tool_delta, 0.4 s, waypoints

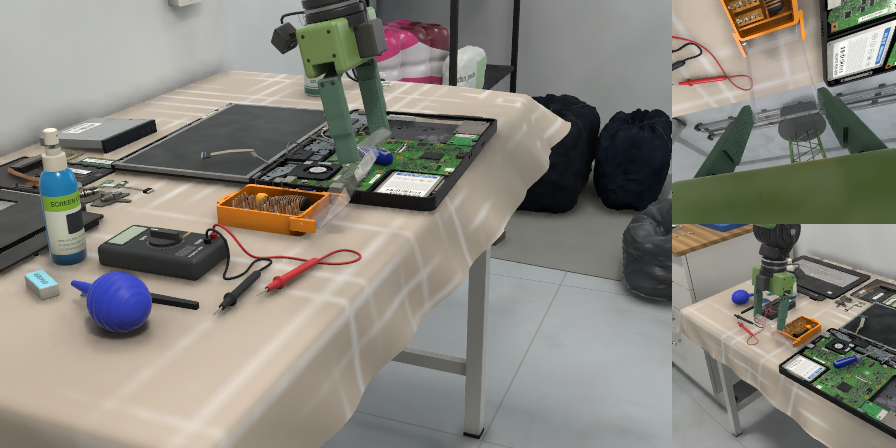R 24 280 940, 20 98 -9, 40 0 92, 84. Base. Camera 386, -1 37 93, 100 3 0

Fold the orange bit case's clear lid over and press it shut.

R525500482500466500498 B500500500
